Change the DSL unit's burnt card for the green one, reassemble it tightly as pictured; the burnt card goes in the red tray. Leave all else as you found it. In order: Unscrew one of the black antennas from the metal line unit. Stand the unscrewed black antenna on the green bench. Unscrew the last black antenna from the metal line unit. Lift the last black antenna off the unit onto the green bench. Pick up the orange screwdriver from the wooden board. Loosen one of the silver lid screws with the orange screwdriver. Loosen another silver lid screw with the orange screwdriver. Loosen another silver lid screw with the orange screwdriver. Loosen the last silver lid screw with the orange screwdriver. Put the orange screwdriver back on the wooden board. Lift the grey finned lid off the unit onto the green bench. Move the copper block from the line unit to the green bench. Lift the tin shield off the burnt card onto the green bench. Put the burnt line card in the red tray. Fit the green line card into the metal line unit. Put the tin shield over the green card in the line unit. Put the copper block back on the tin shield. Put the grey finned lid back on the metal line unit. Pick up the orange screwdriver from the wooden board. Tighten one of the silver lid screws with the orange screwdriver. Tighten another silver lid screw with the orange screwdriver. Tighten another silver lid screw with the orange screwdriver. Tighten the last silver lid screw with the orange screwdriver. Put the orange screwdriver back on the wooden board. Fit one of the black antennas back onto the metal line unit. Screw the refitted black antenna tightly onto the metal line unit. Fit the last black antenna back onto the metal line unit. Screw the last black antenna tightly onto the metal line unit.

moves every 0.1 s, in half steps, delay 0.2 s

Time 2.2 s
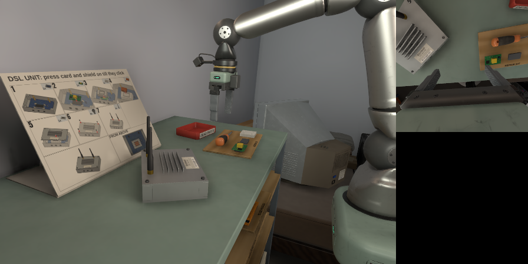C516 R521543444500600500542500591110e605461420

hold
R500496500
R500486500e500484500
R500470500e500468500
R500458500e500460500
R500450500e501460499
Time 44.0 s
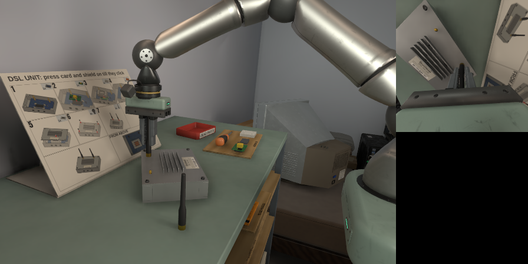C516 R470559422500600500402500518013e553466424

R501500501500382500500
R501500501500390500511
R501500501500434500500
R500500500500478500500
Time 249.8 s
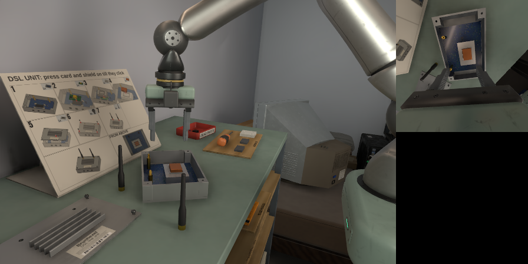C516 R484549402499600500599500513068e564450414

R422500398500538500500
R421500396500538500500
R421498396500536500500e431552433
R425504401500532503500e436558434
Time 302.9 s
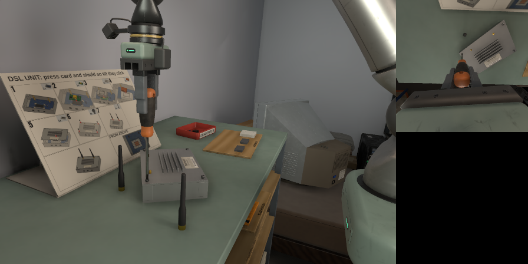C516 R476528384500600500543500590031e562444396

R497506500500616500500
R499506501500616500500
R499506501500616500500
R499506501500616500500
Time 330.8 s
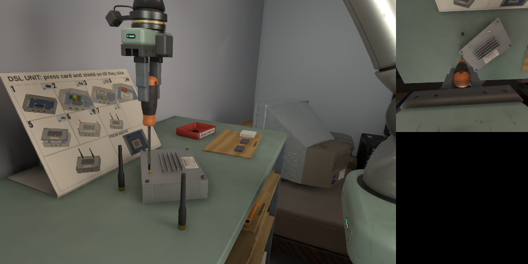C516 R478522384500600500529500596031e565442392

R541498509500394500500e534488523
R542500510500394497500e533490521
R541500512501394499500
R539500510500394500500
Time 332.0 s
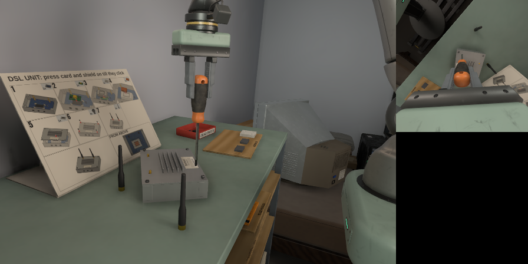C516 R503521390500600500411500455031e588434401

R507518505499444499500
R503514500499474499500
R501508499
hold
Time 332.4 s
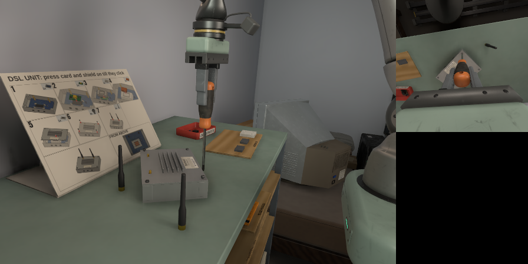C516 R507525391500600500455500411031e591435405

R500500500
hold
hold
hold
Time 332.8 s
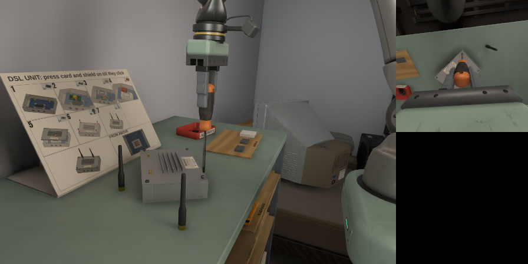C516 R507525391500600500456500410031e590435406

hold
R500500500501498501500
hold
R500500500500500500500
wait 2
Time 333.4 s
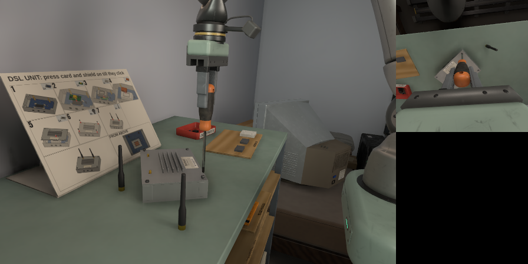C516 R507525391500600501457500410031e591435406

R500512500
R500524500500508500500
R500518503499548501500
R501508501500592500500
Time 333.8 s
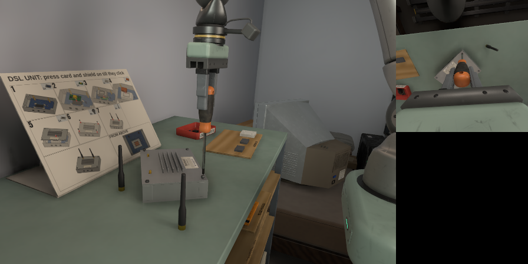C516 R507527391500600500456500410031e590436406

R503508500500612500500
R503508500500616500500
R503508500500616500500
R501508499500616500500
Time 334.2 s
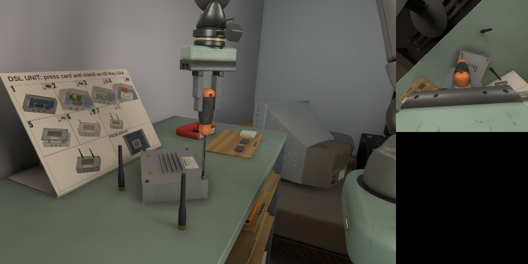C516 R507528392500600500409500458031e590434400

R501508499500616500500
R500508497500616500500
R500508497500616500500
R500508497500616500500
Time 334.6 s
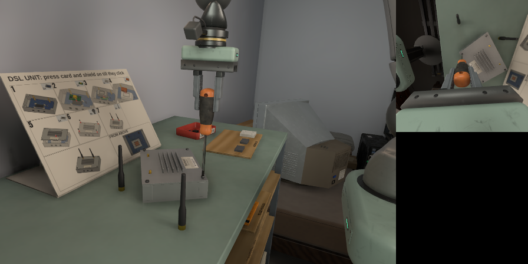C516 R507528392500600500406500533031e590432394

R500506497500616500500
R500506497500616500500
R499506499500616500500e499500496
R499506499500616500500
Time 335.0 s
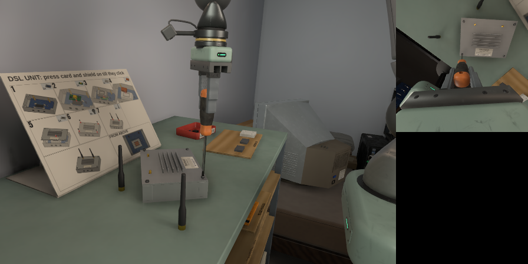C516 R507528391501600500475500597031e589432390

R499506499500616500500
R499506499501616501500
R497506500500616500500
R499506501500616500500
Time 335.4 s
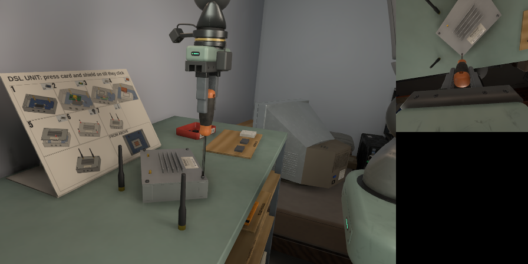C516 R507528390501600500559500581031e589432389

R499506501500616500500
R499506501501616501500
R499506501500616500500
R499506501500616500500
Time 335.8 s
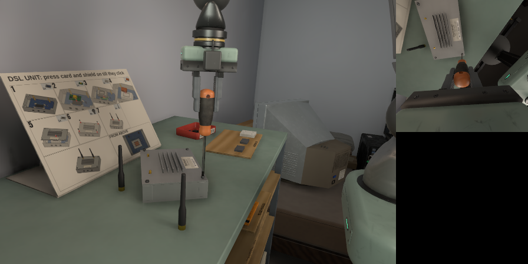C516 R507528391500600500599500517031e589432387

R499504501500616500500
R499500501500602500500
R500492500500534500500
R501484499500458500500
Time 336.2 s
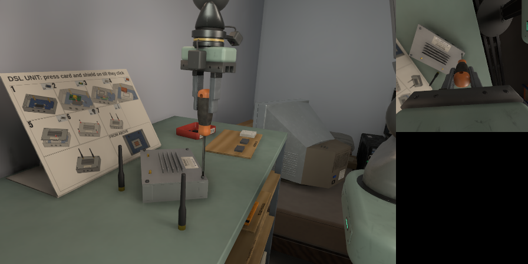C516 R506528391500600500576500435031e588431385

R501488499500410500500
R501496499500390500500e504498510
R501500499500384500500
R503500500500384500500
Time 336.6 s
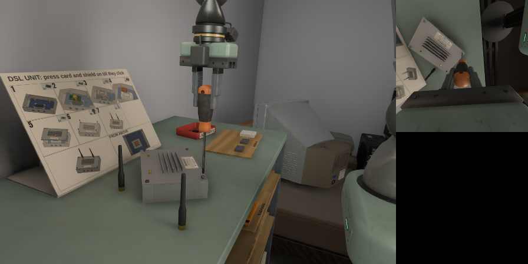C516 R507526391500600500591500458031e589431384

R501500499500384500500
R501500499500382500500
R501500501500382500500
R501500501500384500500
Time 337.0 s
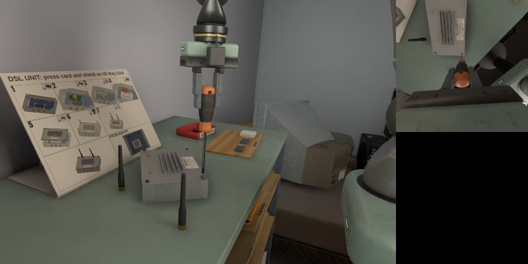C516 R507526391500600500590500544031e590431386

R503500500500382500500
R501500501500382500500
R501500501501382499500e501502516
R501500501501382499500
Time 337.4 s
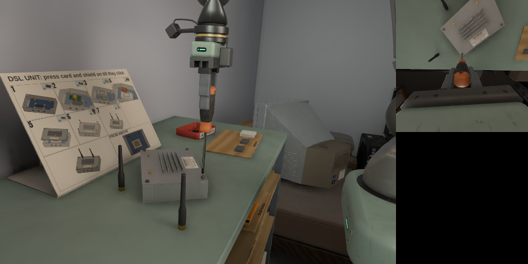C516 R507526391500600500533500595031e590431387

R500500503500384500500
R500500503500382500500
R500500503500382500500
R499500501500384500500
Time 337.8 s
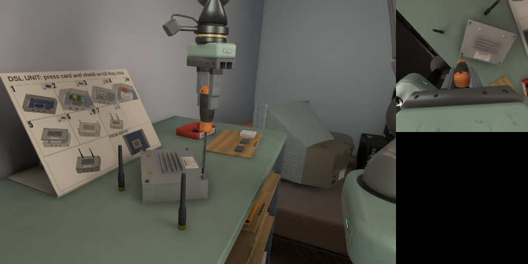C516 R507526391500600500437500578031e590431390

R499502501500382500500
R499502501500382500500e500504524
R499500501500382500500
R499500501500392500500
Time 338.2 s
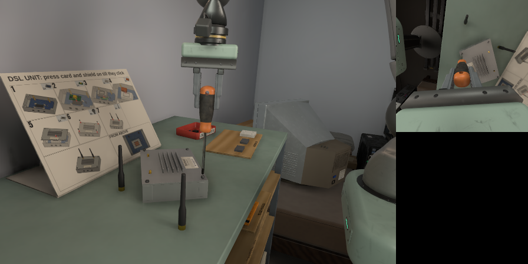C516 R507527391500600500400500499031e590432393

R499500499500432500500
hold
hold
R500500500500500500500
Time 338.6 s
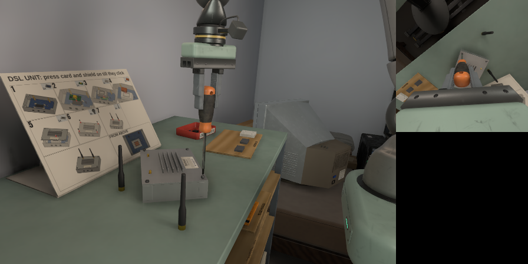C516 R507527392500600500419500441031e590433398

hold
hold
R500508500
R500516500
R500512500
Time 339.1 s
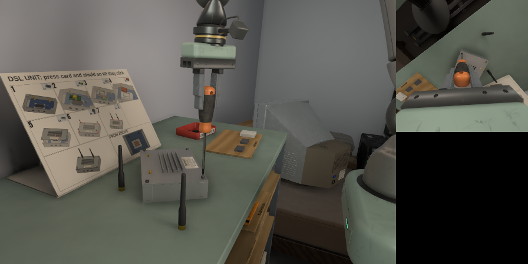C516 R507527391500600500420500440031e590433398

hold
hold
hold
R501506501500548500500
R501506501500596500500
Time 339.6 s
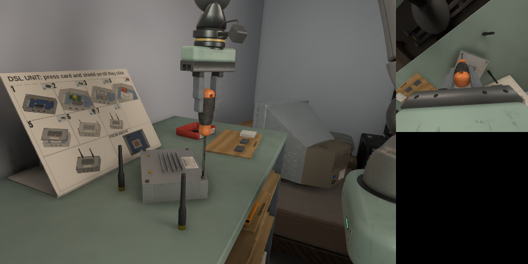C516 R507528391500600500420500440031e589433398

R503506500500614500500
R503506500500616500500
R501506499500616500500
R501506499500614500500
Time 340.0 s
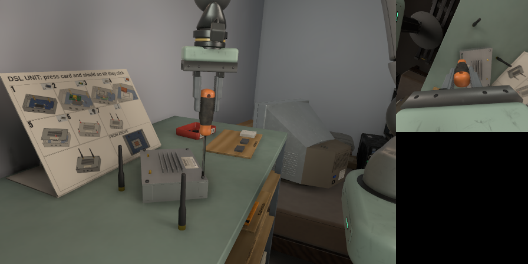C516 R507528392500600500402500482031e590432395

R500506497500614500500
R500506497500616500500
R500506497500616500500
R500506497500616500500
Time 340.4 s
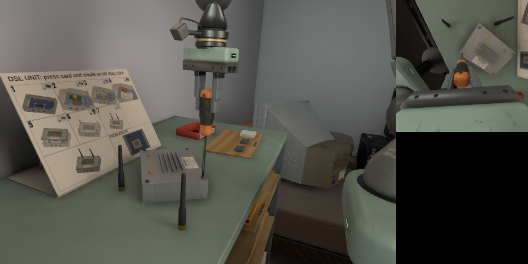C516 R508528391500600500422500563031e590432391

R499506499500616500500
R499506499500616500500
R499506499500616500500
R499506499500616500500
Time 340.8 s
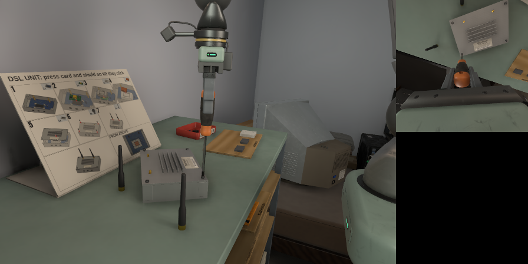C516 R507528391501600500510500600031e589431388

R497506500500616500500
R497506500500616500500e499502501
R497506500500616500500
R499506501501616501500
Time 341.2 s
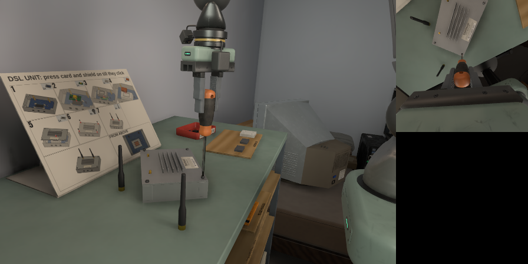C516 R507528391501600500583500556031e588431386

R499506501501616501500
R499506501500616500500
R499504501500614500500
R499500501501602501500
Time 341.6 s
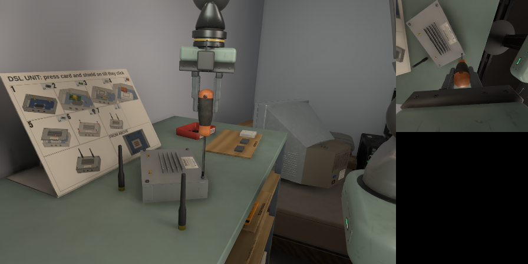C516 R507528391500600500599500484031e588431385

R500492500500534500500
R500484500500456500500
R501486499500410500500
R501496499500392500500
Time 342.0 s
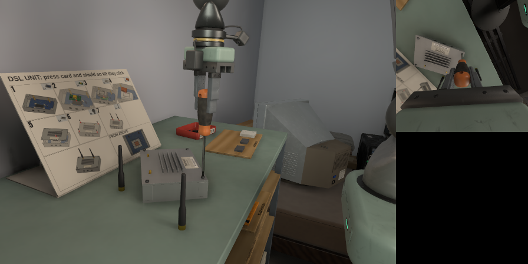C516 R506528391500600500564499423031e588431384

R501500499500386500500
R501500499500382500500
R503500500500382500500
R503500500499382499500
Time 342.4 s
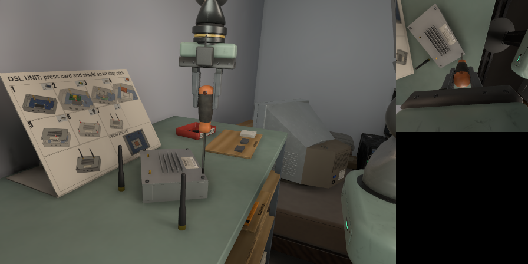C516 R507526391500600500599500489031e589431385

R503500500500384500500
R501500501500382500500e502500514
R501500501500382500500
R500500503500384500500
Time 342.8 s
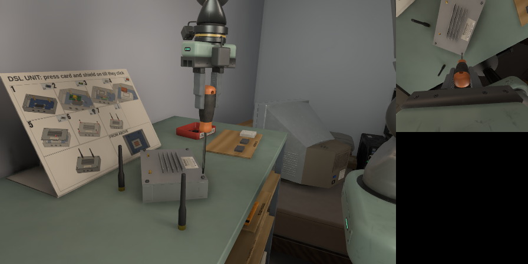C516 R507526390500600500578500563031e590431386

R501500501500382500500
R501500501500382500500
R501502501500382500500
R500500503500382500500
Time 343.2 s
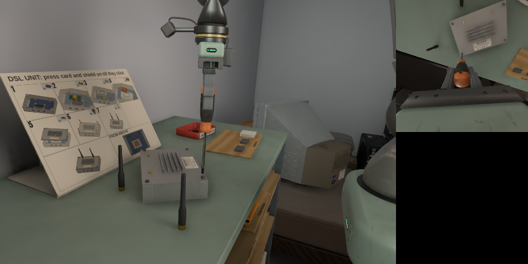C516 R507526391500600500488500599031e590431388

R500500503500382500500
R499500501500384500500
R499500501500384500500
R499500501500382500500e501504521
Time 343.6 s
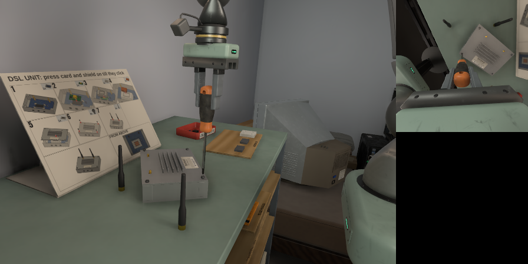C516 R507526391500600500421500562031e590431390

R499500501501382501500
R497500500501392501500
R499500499500432500500
hold
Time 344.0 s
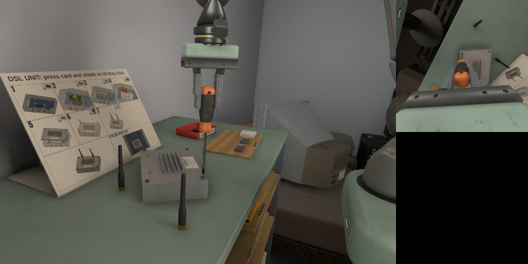C516 R507527392500600500406500466031e590432394

hold
R500500500500500500500
hold
hold
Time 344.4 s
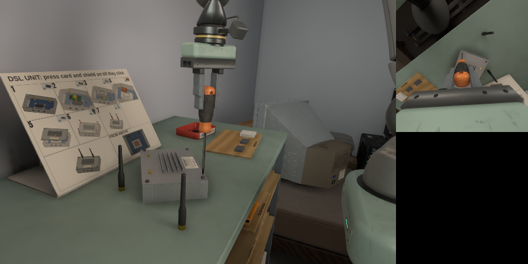C516 R507527392500600500420500440031e590432395

R499508499
R499516499500508500500
R500512500500548500500
R503506500500592500500
R503506500500610500500
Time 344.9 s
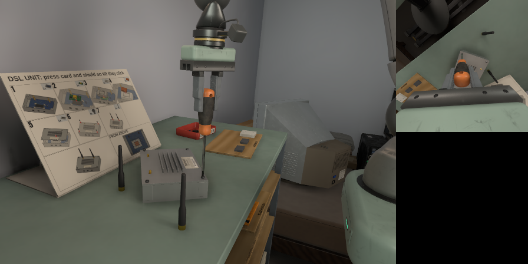C516 R507528392500600500419500442031e589433396

R503506500500614500500
R501506499500616500500
R501506499500616500500
R501506499500616500500
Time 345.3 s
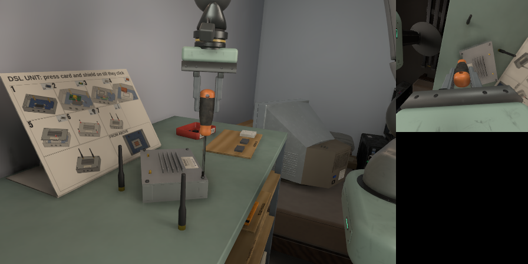C516 R507528392500600500401500514031e589432392

R500506497500616500500
R500506497500616500500
R500506497500616500500
R499506499500616500500
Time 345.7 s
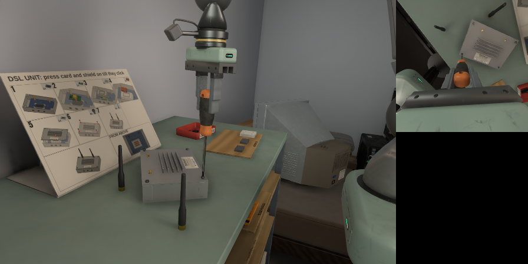C516 R508528391500600500438500579031e589432389

R499506499500614500500
R499506499500614500500
R499506499501616501500
R497506500500616500500
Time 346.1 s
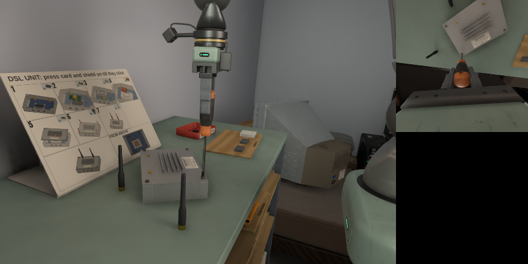C516 R507528391501600500531500595031e589431387

R499506501499616501500
R499506501501616501500
R497506500501616501500
R497506503500616500500
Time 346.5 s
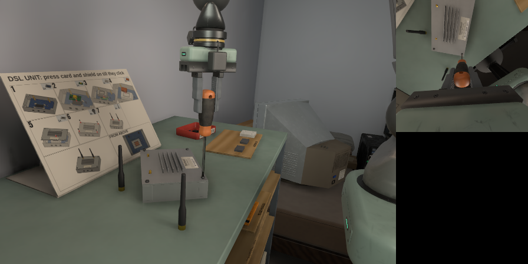C516 R507528391501600499593500537031e588431385

R499506501500616500500
R499504501501616501500e500500500
R499500501501602501500
R500492503500532500500
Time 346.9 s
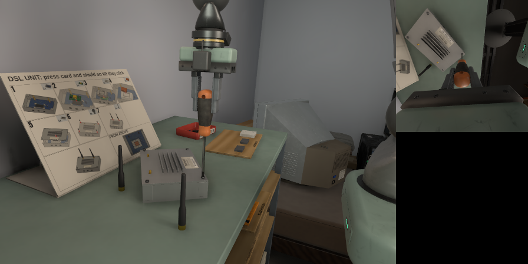C516 R507528391500600499588499453031e588431384

R500484500500456500500
R501486499500412500500
R501496499500392500500
R501500499500384500500
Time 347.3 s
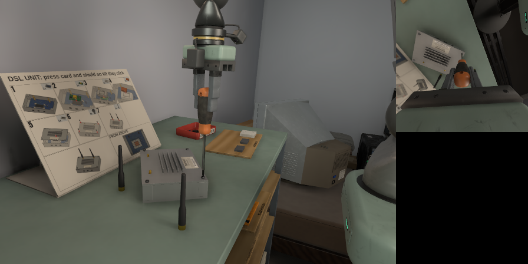C516 R507527391500600500574500432031e589431384

R501500499500382500500
R503500500500382500500
R503500500500382500500
R503500500500384500500
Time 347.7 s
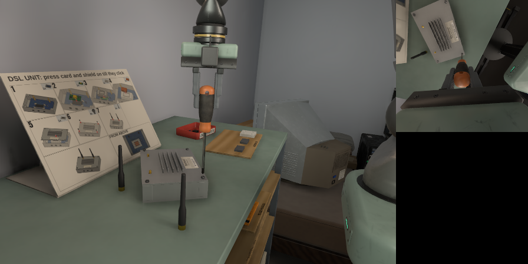C516 R507526391500600500600500500031e589431385

R501500501500384500500
R501500501500382500500
R501500501500382500500
R501500501501382499500
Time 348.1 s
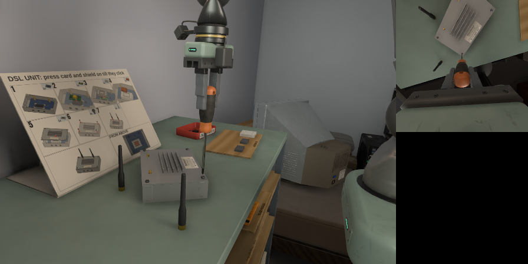C516 R507526391500600500562500578031e590431385

R500502503501382499500e501502516
R500502503500382500500
R500500503500384500500
R500498500500384500500
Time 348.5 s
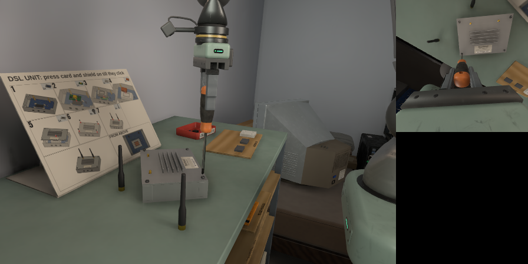C516 R508526391500600501477500597031e590431387

R499500501500382500500
R497500503500382500500
R499500501500382500500
R499500501500382500500
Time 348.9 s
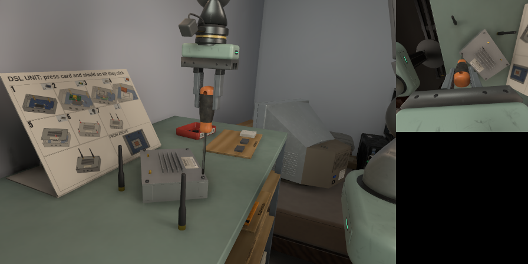C516 R507527391500600500405500533031e590431390

R497500500500390500500
R497500500500432500500
R500500500
hold
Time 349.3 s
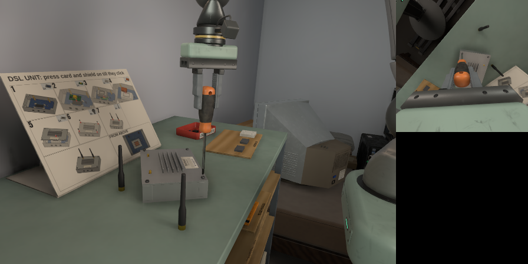C516 R507527392500600500415500448031e590432392

R500500500500500500500
hold
hold
R501508499e498502510
R501516499500508500500
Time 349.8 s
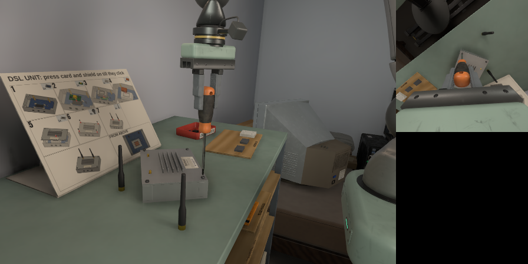C516 R507527392500600500420500440031e590432393

R501512501500548500500
R500506500500590500500
R501506499500610500500
R501506499500616500500
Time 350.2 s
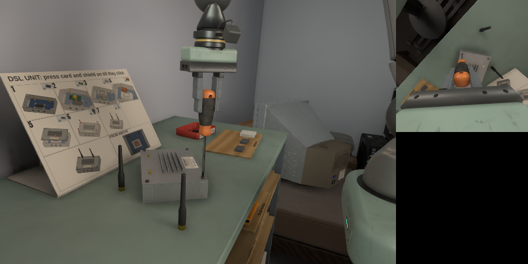C516 R507528392500600500408500461031e589432394

R501506499500616500500
R501506499500614500500
R501506499500614500500
R501506499500616500500
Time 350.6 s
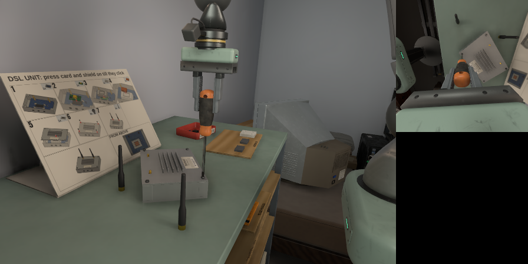C516 R507528391500600500411500545031e589432390

R500506497500616500500
R500506497500614500500
R499506499500614500500
R499506499500616500500
